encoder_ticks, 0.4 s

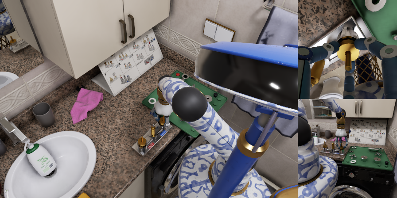R joints -78 36 -62 123 44 48 108, 394 171 65, 0 0 -100, -51 -86 0, 31, tips 0 -23 146, 23 8 146, -17 15 145. Torso joints 570. Base. Camera -260 428 1071, 61 -17 -77, -26 -97 1
1166,2455,1341,3443,2552,2597,3280,31,0,-23,146,23,8,146,-17,15,145,570,0,0,2048

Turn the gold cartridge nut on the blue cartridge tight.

1163,2458,1333,3444,2557,2601,3304,15,0,7,128,-18,-6,117,14,-12,118,570,0,0,2048
